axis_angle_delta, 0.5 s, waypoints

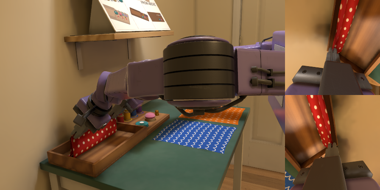R 655 2 94, 69 -12 -72, 71 -11 70, 2. L 687 189 93, 69 -11 -72, -71 12 -70, 2. Base. Camera 252 758 373, 34 -91 -24, -94 -34 -5

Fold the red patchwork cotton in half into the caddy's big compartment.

right position: -1.1 0.3 -1.0; rotation: 0.12 0.99 -0.01 2.7; gripper: 0.0
left position: -1.1 0.2 -1.1; rotation: 0.09 1.00 0.00 2.9; gripper: 0.0
base: 0.0 0.0 0.0
